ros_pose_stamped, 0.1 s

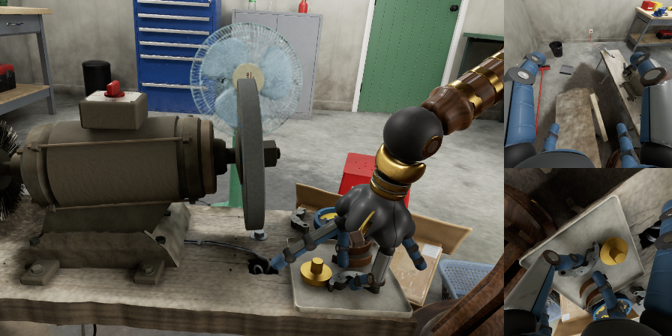R 264 -296 30, 7 -17 -98, -25 -96 15, 32, tips 0 -26 179, 146 0 157, 0 26 179, -146 0 157. L 641 195 726, 66 -56 -50, -13 -74 66, 195, tips 0 110 179, 110 0 179, 0 -110 179, -110 0 179. Base. Camera 697 120 460, -43 -82 -38, -90 44 6
right_pose: {position: {x: 0.2643, y: -0.2958, z: 0.0302}, orientation: {x: 0.988, y: -0.123, z: 0.048, w: 0.082}}
right_gripper: {position: 0.0324}
right_thumb: {thumb_x: 0.0000, thumb_y: -0.0260, thumb_z: 0.1793}
right_index: {index_x: 0.1463, index_y: 0.0000, index_z: 0.1571}
right_middle: {middle_x: 0.0000, middle_y: 0.0260, middle_z: 0.1789}
right_ring: {ring_x: -0.1462, ring_y: -0.0002, ring_z: 0.1574}
left_pose: {position: {x: 0.6411, y: 0.1951, z: 0.7261}, orientation: {x: 0.862, y: 0.070, z: 0.355, w: 0.354}}
left_gripper: {position: 0.1954}
left_thumb: {thumb_x: 0.0000, thumb_y: 0.1097, thumb_z: 0.1789}
left_index: {index_x: 0.1098, index_y: 0.0000, index_z: 0.1788}
left_middle: {middle_x: 0.0000, middle_y: -0.1098, middle_z: 0.1788}
left_ring: {ring_x: -0.1098, ring_y: 0.0000, ring_z: 0.1788}
base: {forward: 0.0000, left: 0.0000, turn_left: 0.000}

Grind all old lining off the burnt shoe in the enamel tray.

right_pose: {position: {x: 0.2632, y: -0.2955, z: 0.0232}, orientation: {x: 0.988, y: -0.123, z: 0.048, w: 0.082}}
right_gripper: {position: 0.0325}
right_index: {index_x: 0.1462, index_y: 0.0000, index_z: 0.1571}
right_middle: {middle_x: 0.0000, middle_y: 0.0268, middle_z: 0.1788}
right_ring: {ring_x: -0.1463, ring_y: -0.0002, ring_z: 0.1577}
left_pose: {position: {x: 0.6410, y: 0.1952, z: 0.7260}, orientation: {x: 0.862, y: 0.071, z: 0.355, w: 0.354}}
base: {forward: -0.0001, left: 0.0001, turn_left: 0.000}
